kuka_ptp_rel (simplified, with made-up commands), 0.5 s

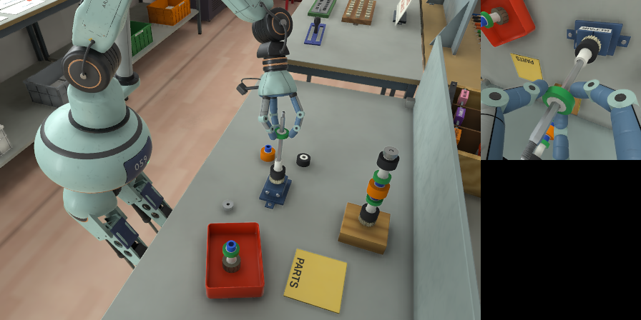R joints -17 16 112 -45 46 -12, 474 20 200, 26 -41 -87, 51 82 -24, 32, tips 0 -25 147, 18 11 145, -23 13 147. Torso joints 267. Base. Camera 621 -718 745, -25 72 -65, 94 33 1

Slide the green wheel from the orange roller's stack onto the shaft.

PTP_REL {A1 0.31, A2 5.79, A3 1.77, A4 -6.09, A5 -5.22, A6 8.04}
GRIP(15.2)
SET_thumb({thumb_x 0.0, thumb_y 2.2, thumb_z -0.1})
SET_index({index_x -2.4, index_y -1.8, index_z -0.7})
SET_middle({middle_x 2.9, middle_y -1.1, middle_z -0.2})
